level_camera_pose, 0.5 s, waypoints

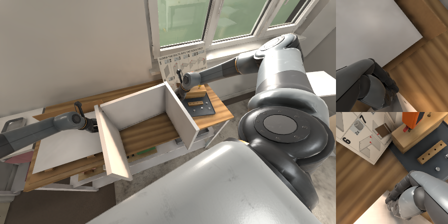R 15 607 525, -79 59 -15, 49 76 42, 0, tips 17 49 121, 24 56 126, 6 54 125, -14 61 120. L -377 640 359, 67 60 44, 66 -75 3, 0, tips 16 -49 119, 24 -55 125, 6 -53 126, -13 -49 121. Base. Head -29 55. Camera 1514, 0 82 57, 100 0 0
R504652381421559485549576542000t500500500i500500500m500500500r500500500 L406660340567560544566425503000t500500500i500500500m500500500r500500500 B500500500 E500500

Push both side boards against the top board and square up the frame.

R503652381421559484549576542001t500498501i499491498m500495498 L407660340567560544565424503000t502499501i499507498m500504498r500497500 B500500501
